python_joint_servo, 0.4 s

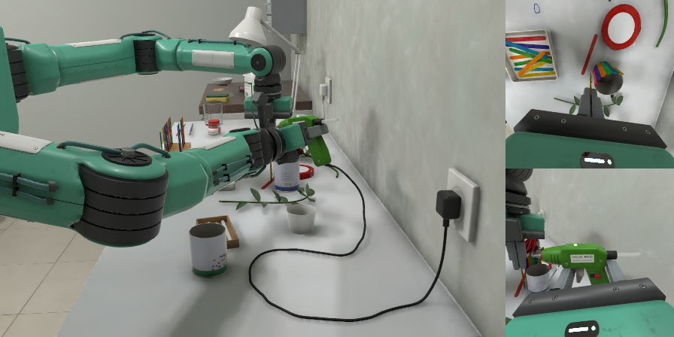R joints 76 4 -92 75 158 25 79, 735 241 182, 68 73 -3, 69 -62 37, 55. L joints 92 55 -94 87 92 -88 -71, 646 390 115, 0 -1 -100, 98 -21 0, 1. Torso joints 520. Base. Camera 636 -801 438, -3 95 -30, 100 2 -4
right.servo_j([1.333, 0.068, -1.605, 1.314, 2.763, 0.442, 1.377])
right.gripper.move(0.055)
left.servo_j([1.613, 0.961, -1.641, 1.513, 1.601, -1.530, -1.234])
left.gripper.move(0.001)
torso.move(0.520)
base.move(0.000, 0.000, 0.000)

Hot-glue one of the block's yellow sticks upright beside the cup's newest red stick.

left.servo_j([1.605, 0.950, -1.634, 1.492, 1.593, -1.531, -1.390])
left.gripper.move(0.000)
